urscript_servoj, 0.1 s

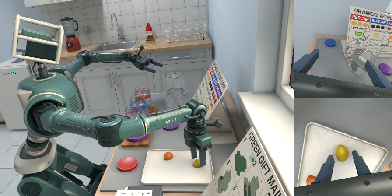R joints 92 50 -94 59 92 -88 -2, 564 -427 42, 0 -1 -100, 19 -98 1, 44. L joints 109 65 -108 96 -62 20 -22, 619 253 216, 74 -56 -36, -60 -80 0, 110. Torso joints 262. Base. Camera 265 -1125 637, 17 90 -39, 96 -24 -12
servoj([1.5985, 0.8727, -1.6483, 1.0327, 1.6077, -1.5302, -0.0315]) # right
rq_move(154) # right
servoj([1.8985, 1.1287, -1.8905, 1.6708, -1.0807, 0.3553, -0.3783]) # left
rq_move(1) # left
set_torso([0.262])
set_base([0.000, 0.000, 0.0000])

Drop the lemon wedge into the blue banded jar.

servoj([1.5695, 0.8723, -1.6448, 1.0290, 1.6056, -1.5034, -0.0287]) # right
